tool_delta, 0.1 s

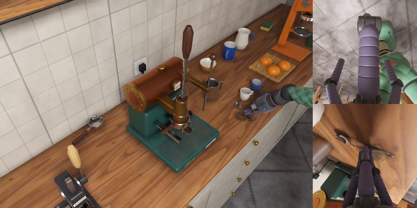R 460 974 918, -50 82 29, 71 58 -41, 2. L 122 940 152, 0 100 0, 2 0 100, 102. Camera 995, 0 71 71, 100 0 0

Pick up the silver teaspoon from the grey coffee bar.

R498520490500494491498 L500500500500500500500
